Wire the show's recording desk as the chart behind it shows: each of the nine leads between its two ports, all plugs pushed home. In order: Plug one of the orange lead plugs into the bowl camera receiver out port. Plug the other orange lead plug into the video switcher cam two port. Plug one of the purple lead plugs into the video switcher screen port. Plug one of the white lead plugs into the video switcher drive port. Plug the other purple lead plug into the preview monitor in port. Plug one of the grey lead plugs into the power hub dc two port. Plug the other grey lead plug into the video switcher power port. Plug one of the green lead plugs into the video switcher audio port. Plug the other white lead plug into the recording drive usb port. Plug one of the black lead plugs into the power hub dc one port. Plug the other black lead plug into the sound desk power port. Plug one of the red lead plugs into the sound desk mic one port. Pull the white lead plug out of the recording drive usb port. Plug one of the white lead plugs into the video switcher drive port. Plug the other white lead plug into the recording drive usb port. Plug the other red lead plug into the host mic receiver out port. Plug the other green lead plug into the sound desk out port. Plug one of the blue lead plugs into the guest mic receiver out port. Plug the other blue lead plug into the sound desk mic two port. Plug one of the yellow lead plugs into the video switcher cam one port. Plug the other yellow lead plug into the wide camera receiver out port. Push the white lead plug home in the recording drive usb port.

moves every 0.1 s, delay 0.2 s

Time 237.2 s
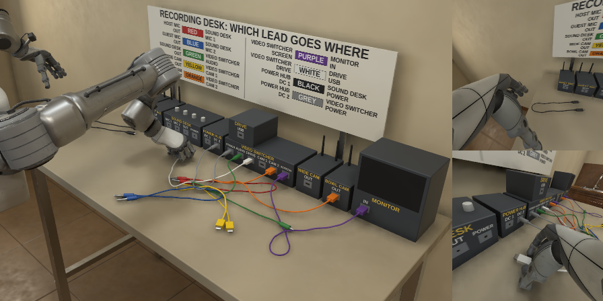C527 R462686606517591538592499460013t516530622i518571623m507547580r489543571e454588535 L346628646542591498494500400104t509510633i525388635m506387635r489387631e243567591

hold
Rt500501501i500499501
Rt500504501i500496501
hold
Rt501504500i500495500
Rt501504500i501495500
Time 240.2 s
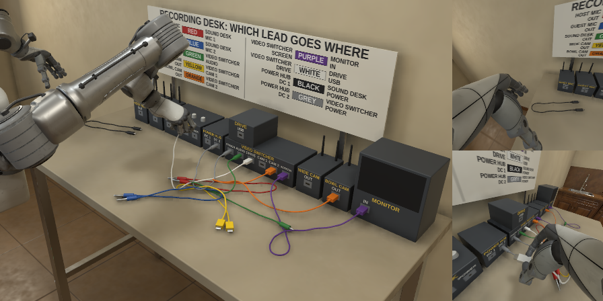C527 R467653589521590537586500449003t517537622i520564623m507549568r489546560e463562518 L347629646542591498494500400104t509510633i525388635m506387635r489387631e243567591

R535485459499506500500t502519492
R539493460499506500500t502518493i500482490
R542499462499505500500t502519492
R543501463500505500500t503516494i493487492
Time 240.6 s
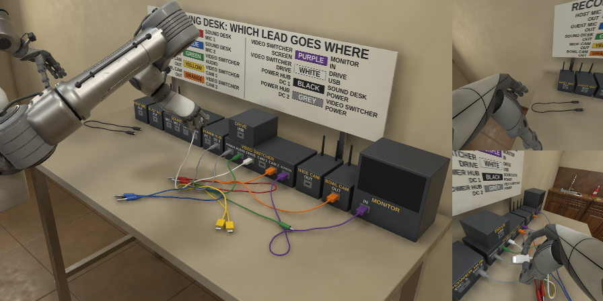C527 R481646573524591535582500442002t517537622i529562623m507549568r489546560e471555503 L347629646542591498494500400104t509510633i525388635m506387635r489387631e243567591

R543502464500504500500t503510497i497491496m500500499
R543502463500504500500t503507498i498493497e515501467
R543502463499504500500t503507498
R542502464500504500500t503508497
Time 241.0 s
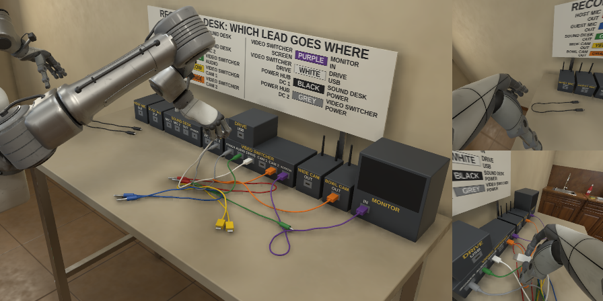C527 R499647558526591533578500437004t517537622i519564623m507549567r489546560e479555488 L347629646542591498494500400104t509510633i525388635m506387635r489387631e243566591

R539504468500505499500t503508497i501493497m500500501
R534506475500506499500t503508497
R512507497500505500500t503508498
R484507521500504500500t503508498
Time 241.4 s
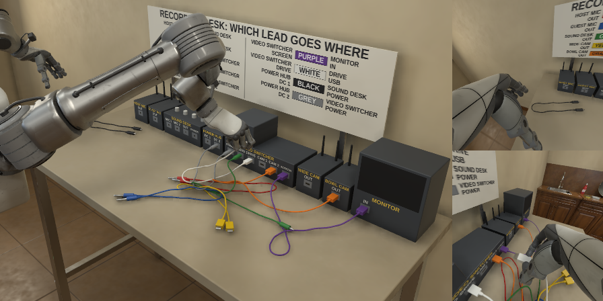C527 R515649546528591531574500432004t517536622i519565623m507549568r489546560e484557476 L347628646542591498494500400104t509510633i525388635m506387635r489387631e243566591

R465505538500503499500t503509497i501491496
R462505543500503499500t503512496i502489495e484507552
R466506544500502500500t503514495i502487494e482510551
R472507544500502500500t504516494i503485493e481514549
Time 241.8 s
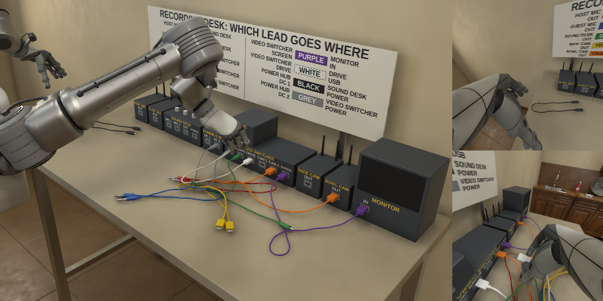C527 R506652558530591529570500429004t517537622i519564623m507549568r489546560e480560491 L347629646542591498494500400104t509510633i525388635m506387635r489387631e243566591

R486509540t504518493i504483491
R503511534t504519492i504482490
R513510524501500500500
R515508516t504520492i498480489
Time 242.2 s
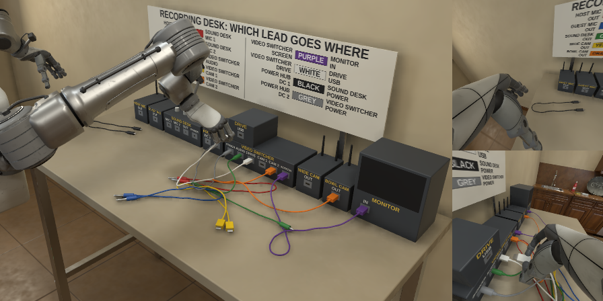C527 R499656575531591528568499427002t518537622i525564623m507549568r489546560e474566508 L347629646542591498494500400104t509510633i525388635m506387635r489387631e243567591

R512504510
R509503506
R505501504t505520492i503481490
R503501502t504515495i502486494m500500499
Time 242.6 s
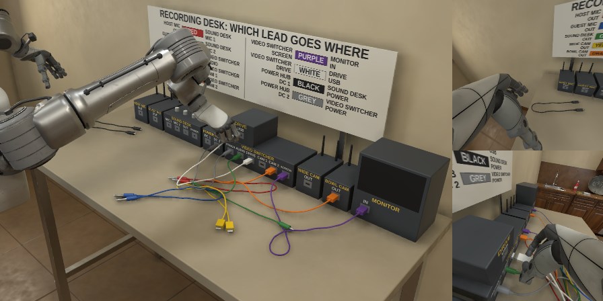C527 R504658581531591528568500427003t517537622i519564623m507549568r489546560e473571512 L347629646542591498494500400104t509510633i525388635m506387635r489387631e243567591

Rt504509497i501492497
Rt504509497
Rt504509497
Rt504509497i502491496
